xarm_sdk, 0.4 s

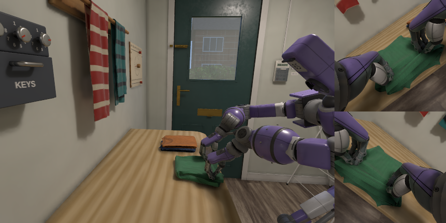R 592 -71 25, 1 6 -100, 99 12 2, 0, tips 16 44 122, 22 57 125, 4 53 123, -12 53 122. L 588 66 25, 0 -10 -99, -99 15 -2, 0, tips 15 -47 121, 21 -55 125, 4 -53 123, -13 -53 121. Base. Camera 757 766 449, 6 -98 -21, -100 -6 2
right.set_servo_cartesian([591.9, -71.3, 24.8, 179.1, -3.1, 96.9])
right.set_gripper_position(0)
right.move_thumb(16.5, 44.0, 121.9)
right.move_index(21.7, 57.4, 125.1)
right.move_middle(3.9, 52.8, 123.4)
right.move_ring(-12.3, 53.2, 121.9)
left.set_servo_cartesian([587.5, 65.8, 24.6, -179.0, -5.8, -98.7])
left.set_gripper_position(0)
left.move_thumb(14.6, -47.3, 121.1)
left.move_index(20.7, -55.2, 125.0)
left.move_middle(4.2, -52.5, 123.4)
left.move_ring(-12.7, -52.6, 121.2)
base.move(0.0, 0.0, 0.0)

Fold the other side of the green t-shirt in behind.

right.set_servo_cartesian([592.0, -71.4, 24.6, 179.1, -3.1, 96.9])
right.set_gripper_position(89)
right.move_thumb(14.8, 33.1, 124.5)
right.move_index(20.7, 60.1, 125.1)
right.move_middle(3.9, 58.9, 125.5)
right.move_ring(-12.2, 59.7, 121.9)
left.set_servo_cartesian([587.6, 65.8, 24.5, -179.0, -5.8, -98.6])
left.set_gripper_position(73)
left.move_thumb(14.8, -35.0, 124.7)
left.move_index(21.3, -58.2, 126.0)
left.move_middle(4.3, -60.0, 125.3)
left.move_ring(-12.6, -59.7, 121.2)
base.move(0.1, -0.2, 0.0)
